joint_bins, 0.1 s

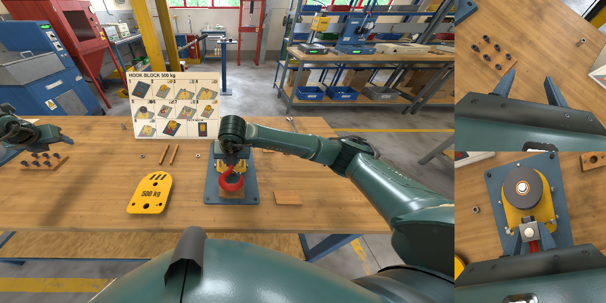R joints 65 29 -72 109 -132 99 82, 482 -103 927, 38 -9 -92, -20 -98 1, 34. L joints 62 58 -53 72 -126 62 28, 635 505 977, 60 20 -77, 29 -96 -3, 60. Torso joints 404. Base. Head -11 44. Camera 111 -16 1337, 71 -14 -69, -19 -98 0

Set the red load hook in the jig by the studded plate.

127 128 127 128 127 127 128 44 128 128 128 128 128 128 128 139 128 128 128 128 128 128
